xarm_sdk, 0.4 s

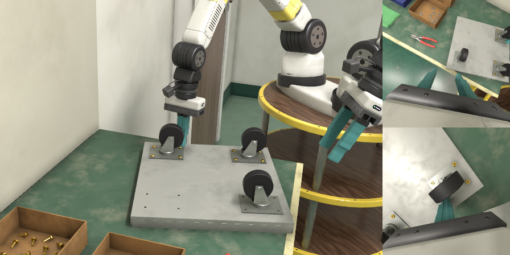R 609 -46 51, 5 3 -100, 57 -82 1, 0. L 516 435 229, 36 -20 -91, -48 -88 0, 56. Camera 1244 1062 655, -47 -79 -40, -87 49 6
right.set_servo_cartesian([609.1, -45.9, 51.0, 179.7, -3.4, 34.9])
right.set_gripper_position(0)
left.set_servo_cartesian([515.9, 435.0, 229.0, -180.0, -24.3, -28.7])
left.set_gripper_position(436)

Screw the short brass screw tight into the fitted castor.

right.set_servo_cartesian([607.7, -43.0, 52.3, 180.0, -3.2, 16.0])
right.set_gripper_position(131)
left.set_servo_cartesian([517.2, 435.2, 228.4, -180.0, -24.2, -28.7])
